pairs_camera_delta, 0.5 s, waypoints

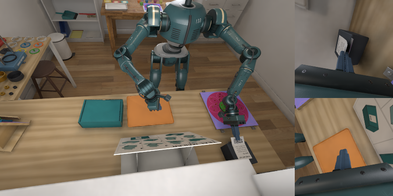R 69 57 757, 36 50 79, -12 86 -49, 0. L 490 219 722, 8 98 -18, -11 19 97, 0. Base. Camera 774, 6 -59 -80

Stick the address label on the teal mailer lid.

R: position x=+7 y=+2 z=+0 | L: position x=+7 y=+8 z=-56 rotation rx=+0.6 ry=-0.6 rz=-0.3 | base forward=+0 left=+0 turn_left=+0.0
